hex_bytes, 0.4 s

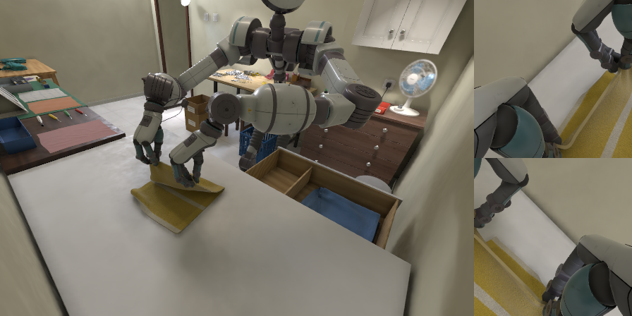R -273 442 630, 1 100 2, -33 2 -94, 0, tips 21 46 154, 30 63 155, 5 60 154. L -123 433 523, 5 100 3, 86 -6 51, 0, tips 17 -44 155, 26 -62 154, 6 -61 155. Base. Camera 736, 3 55 83, 100 -5 0

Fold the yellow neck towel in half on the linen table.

7EC8F78C78A87F87DAFFF8008008008008008008008008007817538C07857ED7D3FFF800800800800800800800800800800800800
